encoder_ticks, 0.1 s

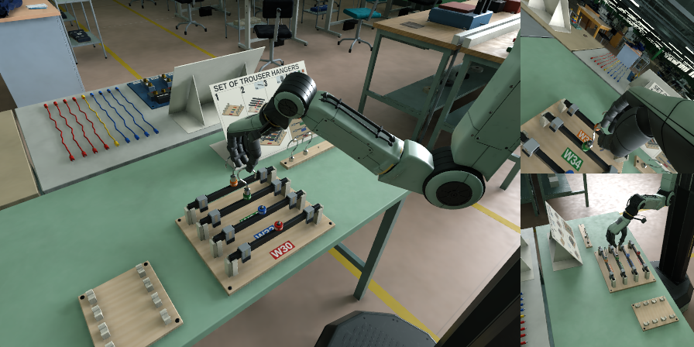R joints -16 3 113 -16 -82 25, 573 101 206, 2 0 -100, 98 -19 2, 14, tips 19 40 149, 27 72 150, 5 73 150, -16 73 145. Torso joints 827. Base. Camera 177 621 709, 43 -64 -63, -82 -57 2
1866,2080,3339,1863,1117,2327,14,19,40,149,27,72,150,5,73,150,-16,73,145,827,0,0,2048

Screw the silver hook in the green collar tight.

1925,2077,3346,2007,1140,2111,14,19,39,149,27,73,150,5,73,150,-16,73,146,827,0,0,2048
